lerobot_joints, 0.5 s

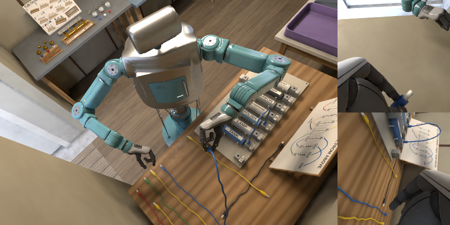R joints 49 57 -54 115 76 -41 -69, 501 -161 183, 70 12 -71, -17 99 0, 18, tips 15 24 124, 15 71 126, 7 44 74. L joints 89 57 -60 112 91 -43 -49, 540 143 441, 78 -20 -60, 7 97 -24, 3, tips 15 -34 124, 16 -59 126, 7 -45 62. Torso joints 357. Base. Camera 756 113 1147, -48 -13 -87, 9 98 -20
{"right_j1.pos": 49.4, "right_j2.pos": 56.7, "right_j3.pos": -54.2, "right_j4.pos": 115.3, "right_j5.pos": 75.7, "right_j6.pos": -40.6, "right_j7.pos": -69.5, "right_grip.pos": 19, "right_thumb_x.pos": 15.1, "right_thumb_y.pos": 24.0, "right_thumb_z.pos": 124.3, "right_index_x.pos": 15.1, "right_index_y.pos": 70.6, "right_index_z.pos": 125.8, "right_middle_x.pos": 6.5, "right_middle_y.pos": 43.8, "right_middle_z.pos": 74.4, "left_j1.pos": 88.7, "left_j2.pos": 56.7, "left_j3.pos": -60.4, "left_j4.pos": 112.0, "left_j5.pos": 91.2, "left_j6.pos": -43.4, "left_j7.pos": -49.4, "left_grip.pos": 3, "left_thumb_x.pos": 15.2, "left_thumb_y.pos": -34.4, "left_thumb_z.pos": 123.8, "left_index_x.pos": 15.9, "left_index_y.pos": -59.3, "left_index_z.pos": 125.8, "left_middle_x.pos": 6.6, "left_middle_y.pos": -45.1, "left_middle_z.pos": 62.4, "t1.pos": 357.2, "forward.pos": 0.0, "left.pos": 0.0, "turn_left.pos": 0.0}

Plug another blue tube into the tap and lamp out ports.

{"right_j1.pos": 49.5, "right_j2.pos": 56.8, "right_j3.pos": -54.2, "right_j4.pos": 115.3, "right_j5.pos": 75.7, "right_j6.pos": -40.7, "right_j7.pos": -69.5, "right_grip.pos": 19, "right_thumb_x.pos": 15.0, "right_thumb_y.pos": 24.2, "right_thumb_z.pos": 124.3, "right_index_x.pos": 15.1, "right_index_y.pos": 71.4, "right_index_z.pos": 126.2, "right_middle_x.pos": 6.5, "right_middle_y.pos": 43.8, "right_middle_z.pos": 74.4, "left_j1.pos": 87.1, "left_j2.pos": 60.3, "left_j3.pos": -55.5, "left_j4.pos": 118.6, "left_j5.pos": 109.4, "left_j6.pos": -49.3, "left_j7.pos": -73.5, "left_grip.pos": 0, "left_thumb_x.pos": 16.8, "left_thumb_y.pos": -50.1, "left_thumb_z.pos": 118.5, "left_index_x.pos": 18.3, "left_index_y.pos": -42.6, "left_index_z.pos": 119.5, "left_middle_x.pos": 6.6, "left_middle_y.pos": -45.1, "left_middle_z.pos": 62.2, "t1.pos": 357.1, "forward.pos": 0.1, "left.pos": 0.0, "turn_left.pos": 0.0}
